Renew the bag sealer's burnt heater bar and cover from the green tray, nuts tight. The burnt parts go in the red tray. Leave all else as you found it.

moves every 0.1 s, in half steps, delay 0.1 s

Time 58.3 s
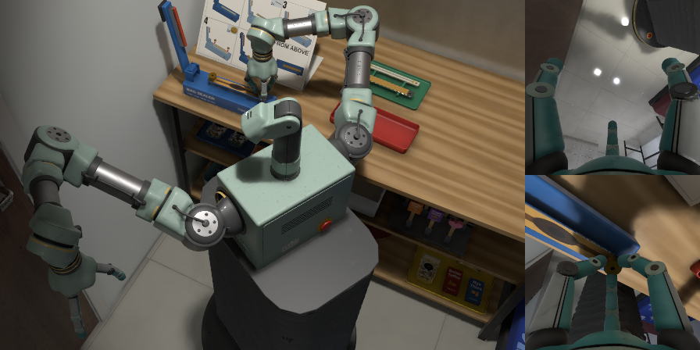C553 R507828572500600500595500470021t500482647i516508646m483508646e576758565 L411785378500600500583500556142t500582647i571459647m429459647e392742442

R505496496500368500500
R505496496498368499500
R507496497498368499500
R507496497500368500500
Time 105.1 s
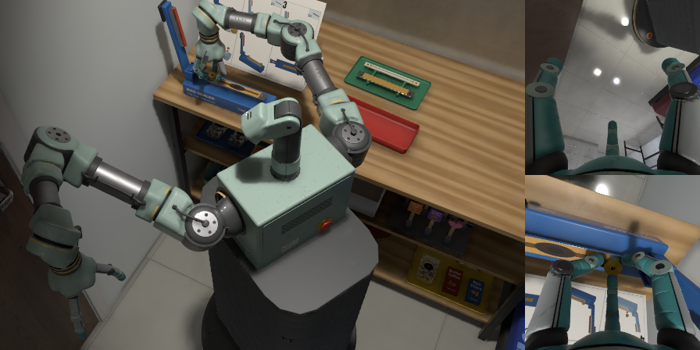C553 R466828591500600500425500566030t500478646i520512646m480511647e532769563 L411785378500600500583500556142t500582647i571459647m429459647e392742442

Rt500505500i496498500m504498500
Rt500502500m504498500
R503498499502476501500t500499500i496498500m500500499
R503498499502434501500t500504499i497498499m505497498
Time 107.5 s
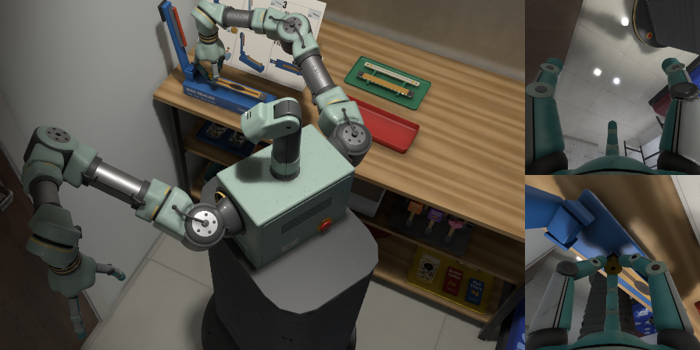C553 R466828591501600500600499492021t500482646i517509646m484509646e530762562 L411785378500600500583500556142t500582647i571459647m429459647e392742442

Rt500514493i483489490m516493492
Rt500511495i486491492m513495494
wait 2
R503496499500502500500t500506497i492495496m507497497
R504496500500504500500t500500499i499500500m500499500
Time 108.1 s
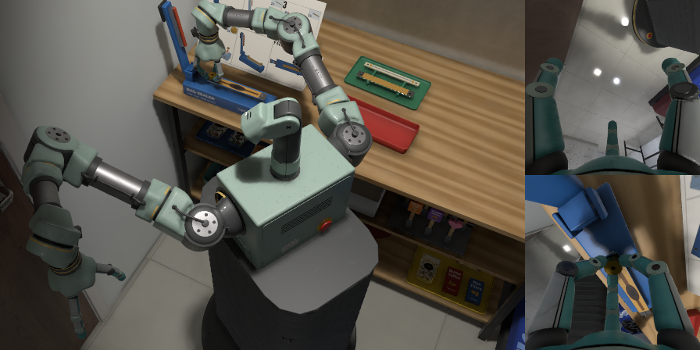C553 R466828591500600499599500510021t500482646i517509646m484509646e530762562 L411785378500600500583500556142t500582647i571459647m429459647e392742442

Rt500498500i501501500m499501500
R504496498500508500500t500498500i502501500m498501500
R503496499500544500500t500497500i503502500m497502500
R503498499500586500500t500494500i505503500m495503500
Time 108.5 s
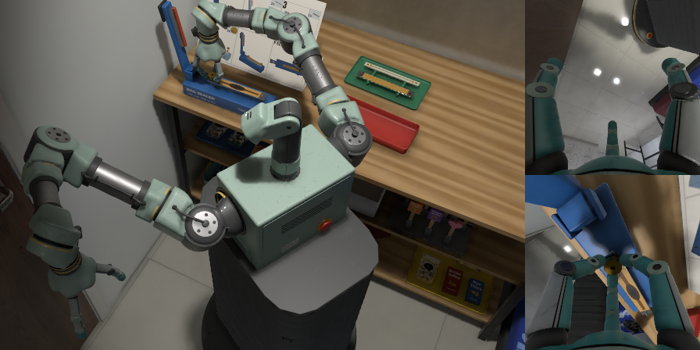C553 R466828591500600499600500506026t500479647i519510647m482510647e530762561 L411785378500600500583500556142t500582647i571459647m429459647e392742442

R503498499500618500500
R504498498500626500500
R504498498500628500500i501501500
R504498498500628500500
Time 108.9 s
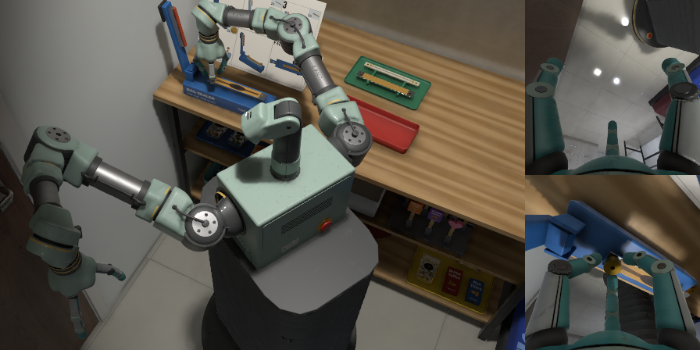C553 R466828591500600499586500449036t500474647i523513647m478513647e530762562 L411785378500600500583500556142t500582647i571459647m429459647e392742442

R504498498500628500500
R503498499500628500500
R503498499500628500500
R503498499500630500500
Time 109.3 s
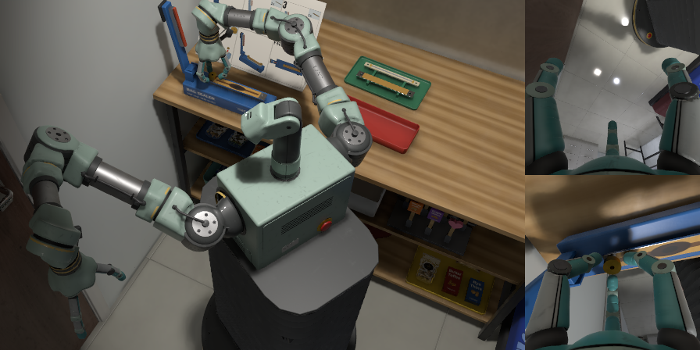C553 R466828591500600500525500403037t500474647i523513647m477513647e531763562 L411785378500600500583500556142t500582647i571459647m429459647e392742442

R504498498500630500500
R504498498500628500500
R504498498500628500500
R503498499500628500500
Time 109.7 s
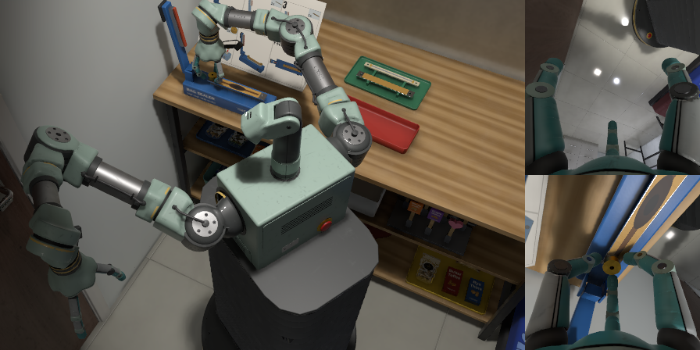C553 R466828591499600500448500414037t500474647i523513647m477513647e531764563 L411785378500600500583500556142t500582647i571459647m429459647e392742442

R503498499500628500500
R503498499500628500500
R504498498500628500500
R504496498500628500500
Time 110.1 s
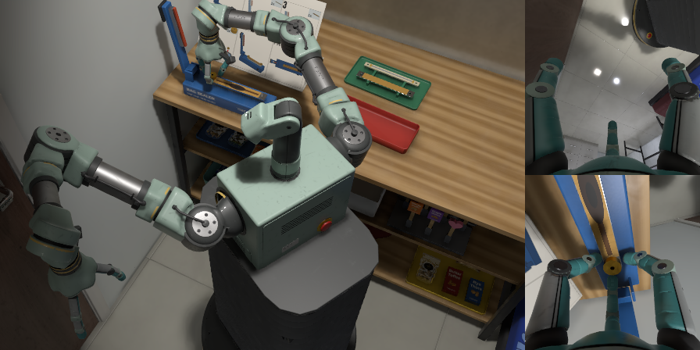C553 R466828591500600500403500476037t500474647i523513647m477513647e531766563 L411785378500600500583500556142t500582647i571459647m429459647e392742442

R503496499500628500500
R503498499500622500500
R501498498500586500500
hold
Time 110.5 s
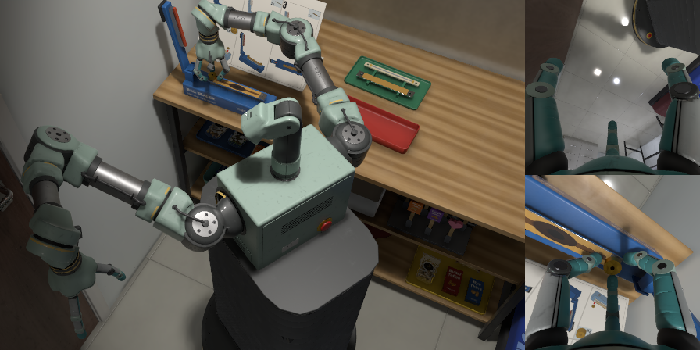C553 R466828591500600500415500552037t500474647i523513647m477513647e531767563 L411785378500600500583500556142t500582647i571459647m429459647e392742442

hold
hold
R506498499499498502500t500504500i496498500m504498500
R506500499499496502500t500505500i495498500m505497500
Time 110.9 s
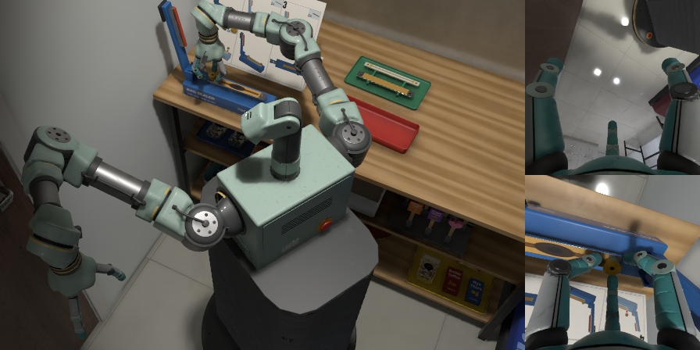C553 R466828591501600500426500567037t500474647i523513647m477513647e531768563 L411785378500600500583500556142t500582647i571459647m429459647e392742442

Rt500505500i495498500
Rt500505500i495497500m505497500
Rt500505500i495497500m505497500
R504498498500492500500t500505500i495497500m501500500
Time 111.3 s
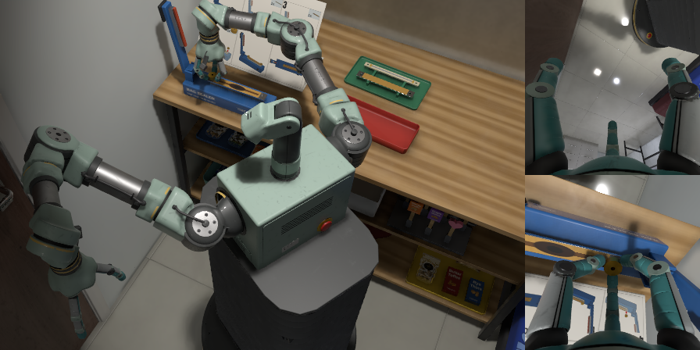C553 R467828591500600500425500566024t500480647i518510647m482510647e532768563 L411785378500600500583500556142t500582647i571459647m429459647e392742442

R504498498500456500500t500503498i495497497m506497497
R504498498500414500500t500509495i488493493m514492492
R503498499499384502500t500511494i486490491m517490491
R501496498499374502500m516492491
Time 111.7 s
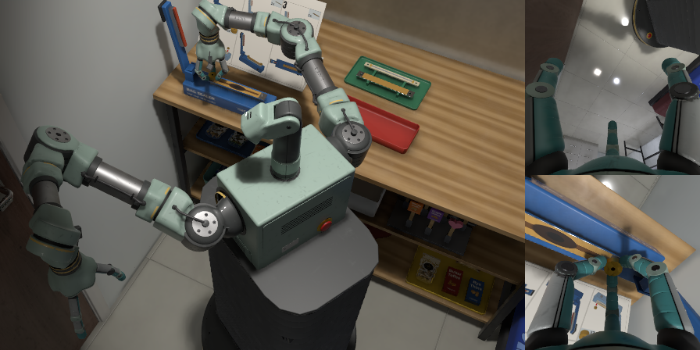C553 R467828591500600500408500539022t500482646i516510646m483509647e532767563 L411785378500600500583500556142t500582647i571459647m429459647e392742442

R502496497499372502500i486490492m517493491
R502496497502370501500t500512494i484489490m519492490
R502496497502370501500t500514493i482488489m521491489
R502496497500372500500t500515493i481488488m522491488
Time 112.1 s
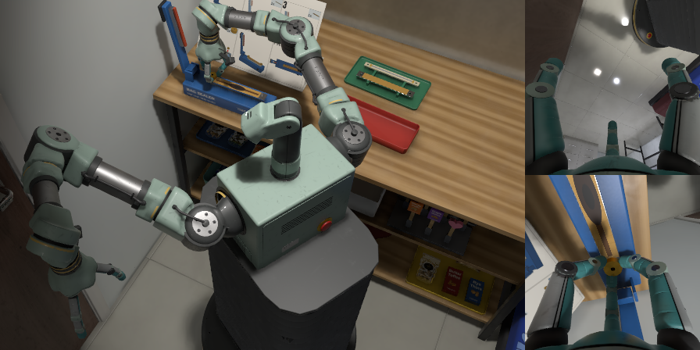C553 R467828592500600500408500462021t500482646i516510646m483508646e532766563 L411785378500600500583500556142t500582647i571459647m429459647e392742442

R502496497500372500500
R502496497500372500500
R503496495500372500500
R505494496500372500500
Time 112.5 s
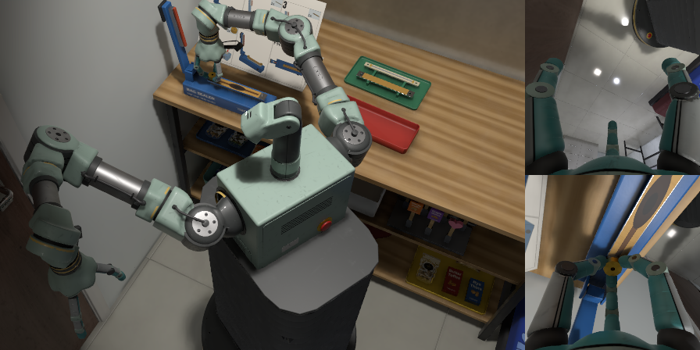C553 R466828592500600500471500404021t500482646i516510646m483508646e531764562 L411785378500600500583500556142t500582647i571459647m429459647e392742442

R505494496500372500500
R505496496500370500500
R505496496500370500500
R505496496500372500500i482487489m522493489
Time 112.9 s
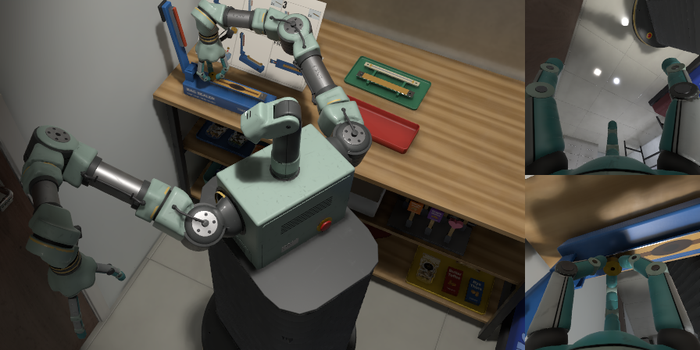C553 R466828591500600500539500408021t500482646i516510646m483508646e531763562 L411785378500600500583500556142t500582647i571459647m429459647e392742442

R504496498500372500500
R504496498500372500500
R504494498500372500500
R506494499500378500500
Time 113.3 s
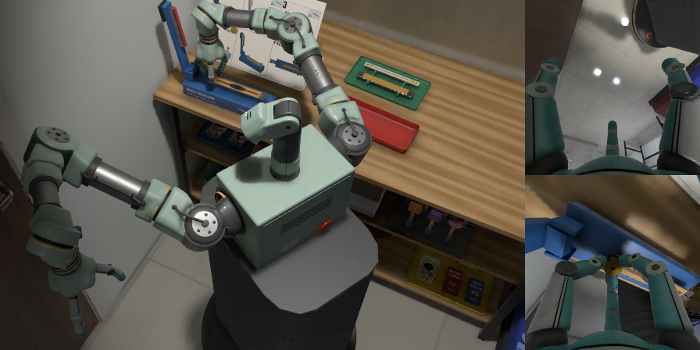C553 R466828591500600500593500463021t500482646i517509646m485509646e531762562 L411785378500600500583500556142t500582647i571459647m429459647e392742442

R506494499500416500500i480489488
R506492499500458500500
hold
R506490499500498500500
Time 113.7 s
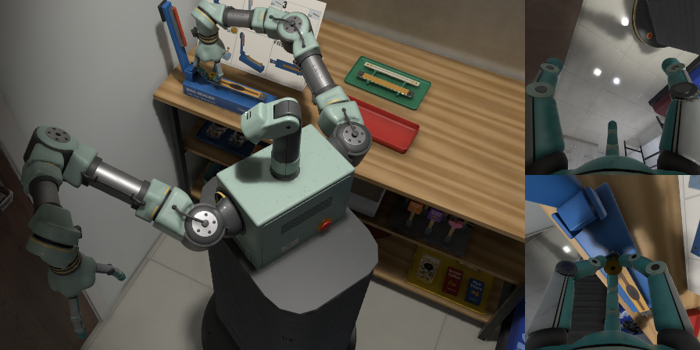C553 R466828591500600500600500510021t500482646i517509646m485509646e531761561 L411785378500600500583500556142t500582647i571459647m429459647e392742442

hold
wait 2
R503494499
R503496499
hold
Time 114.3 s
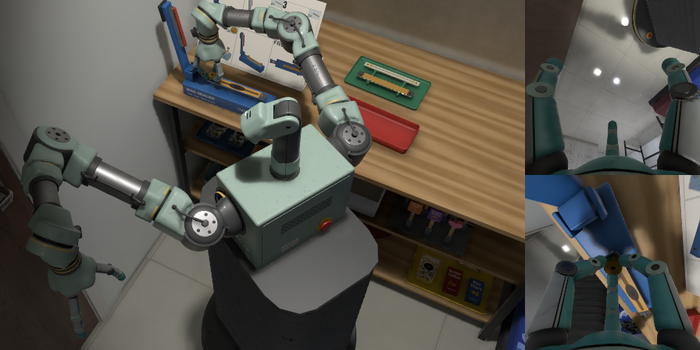C553 R466828591500600500599499511021t500482646i517509646m485509646e531761561 L411785378500600500583500556142t500582647i571459647m429459647e392742442

Rt500513494i482491490m517493491
Rt500511494i484493491m515494492
R506496499t500510495i485493492m514495493
hold
Rm514494493
Rt500509496i487494494m512495494
R506496499500502500500t500503499i496498498m504498498
R506496499500504500500t500499500i501500500m499500500
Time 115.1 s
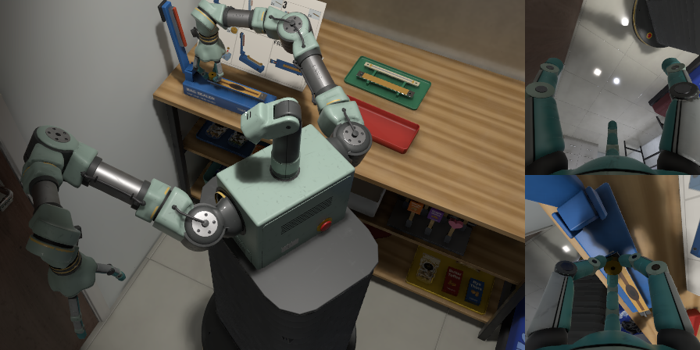C553 R466828591500600500599500510021t500481646i517509646m484509646e531761561 L411785378500600500583500556142t500582647i571459647m429459647e392742442

Rt500498500i502501500m498501500
R503496499500510500500t500497500i502502500m497502500
R503498499500546500500t500497500i503503500m497503500
R501498498500588500500t500494500i504503500m495504500
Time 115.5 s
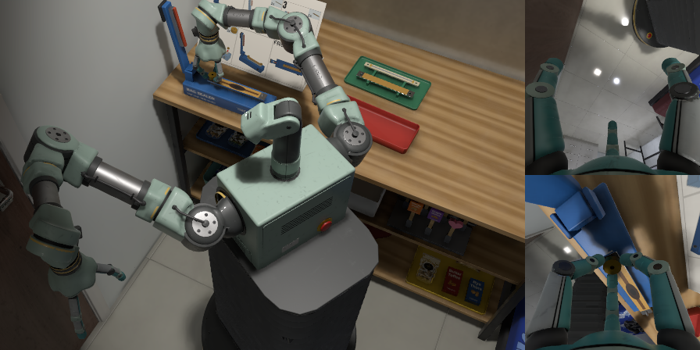C553 R467828591500600500600500501029t500477647i520511647m481511647e530761561 L411785378500600500583500556142t500582647i571459647m429459647e392742442

R504498498500620500500t500496500
R503498499500628500500i502502500
R503498499500630500500
R503498499500632500500m499500500
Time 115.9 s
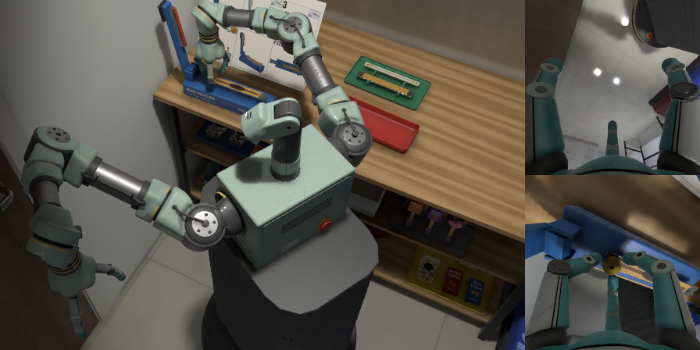C553 R467828591501600500580499440037t500473647i523513647m478514647e530762562 L411785378500600500583500556142t500582647i571459647m429459647e392742442

R502496497500632500500
R504496498500632500500e496516502
R504498498500630500500
R504498500500630500500
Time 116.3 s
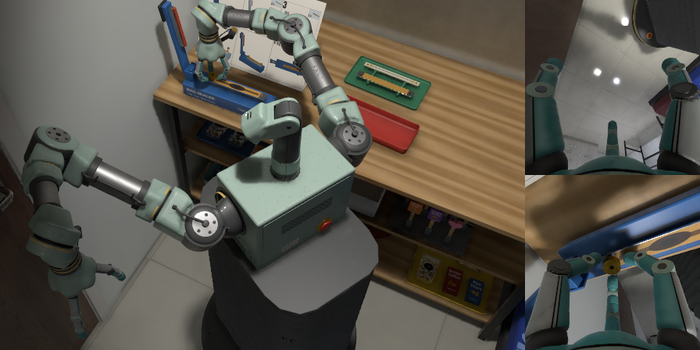C553 R466828591500600499511499401037t500473647i523513647m477514647e530763562 L411785378500600500583500556142t500582647i571459647m429459647e392742442

R503498499500630500500
R503496499500624500500
R504498498500588500500
hold
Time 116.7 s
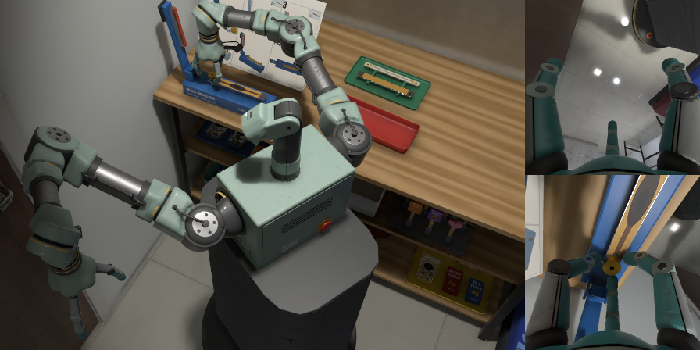C553 R466828591500600499438499421037t500473647i523514647m477513647e531765562 L411785378500600500583500556142t500582647i571459647m429459647e392742442

hold
R503498499
hold
R503498499t500504500i496498500m504498500
R504498500503498499500t500505500i495497500m504497500
R503500502503496499500t500505500m504497500
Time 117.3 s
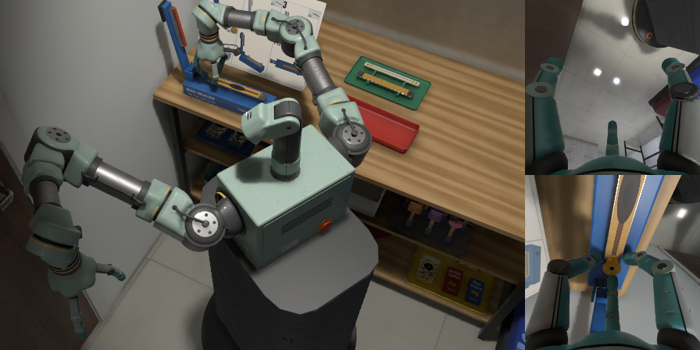C553 R466828591500600499430499428036t500474647i523513647m477513647e531765562 L411785378500600500583500556142t500582647i571459647m429459647e392742442

Rt500505500i495497500m504497500
Rt500505500i495497500m505498500
R503498499t500505500i495497500m505498500
R503498499500492500500t500503499i496497498m504498498
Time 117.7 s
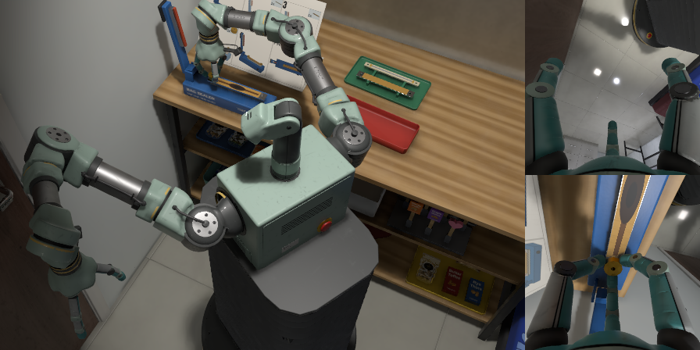C553 R467828592500600500431501427024t500480647i518510647m482510647e531765562 L411785378500600500583500556142t500582647i571459647m429459647e392742442

R503498499500456500500t500509496i488493493m511493494
R503498499500412500500t500514492i481489488m519489489
R503496499500380500500t500511494i485491491m515493492
R503496499499370502500t500510495i486490492
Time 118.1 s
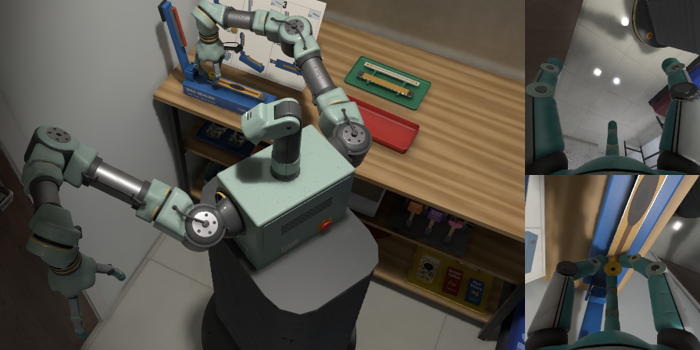C553 R467828592501600500450501413021t500482646i516510647m483508646e531765562 L411785378500600500583500556142t500582647i571459647m429459647e392743442

R503496499499370502500t500511495i485489491m517493491
R504496498500370500500t500513494i483488490m519492490
R504498498502370501500t500515493i480487488m520491489
R504498498502368501500
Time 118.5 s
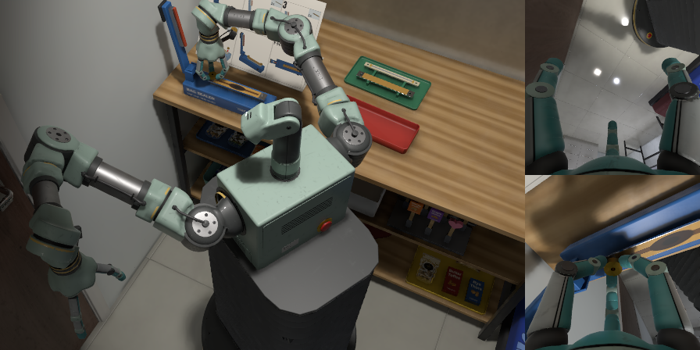C553 R466828592500600500527500404021t500482646i516510646m483508646e531763562 L411785378500600500583500556142t500582647i571459647m429459647e392742442

R504498500500368500500
R504496500500368500500
R504496500500370500500
R504496500500378500500i481488488m521492489
